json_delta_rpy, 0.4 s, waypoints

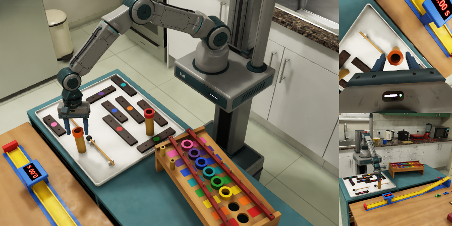R 716 -70 118, 13 15 -98, 76 -65 0, 57. Base. Camera 1129 944 1181, -48 -55 -68, -75 66 0

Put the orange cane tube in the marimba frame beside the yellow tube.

{"arm": {"position": {"x": 0.2, "y": 0.0, "z": -0.5}, "rotation": {"roll": -0.3, "pitch": -0.3, "yaw": 0.0}, "grip": 0.29}, "base": {"forward": -0.1, "left": 0.0, "turn_left": 0.0}}
